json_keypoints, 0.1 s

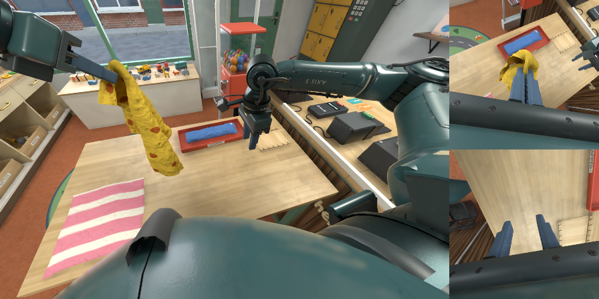R 399 -219 1021, 0 0 -100, 100 -6 0, 40. L 466 84 1240, 50 -50 -71, -71 -71 0, 2. Base. Head -20 48. Camera 103 -27 1361, 63 -23 -74, -34 -94 0
{"right": {"points": [398.2, -219.2, 1141.2, 369.0, -217.6, 1021.1, 428.4, -221.2, 1021.3]}, "left": {"points": [406.3, 144.3, 1324.7, 458.1, 76.2, 1239.9, 473.8, 91.7, 1239.8]}, "base": [0.0, 0.0, 0.000], "head": [-0.350, 0.839]}

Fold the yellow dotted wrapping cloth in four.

{"right": {"points": [398.3, -219.2, 1141.3, 369.1, -217.6, 1021.2, 428.6, -221.2, 1021.5]}, "left": {"points": [406.4, 144.3, 1324.7, 458.9, 76.9, 1239.9, 473.1, 91.0, 1239.9]}, "base": [-0.1, 0.2, 0.000]}
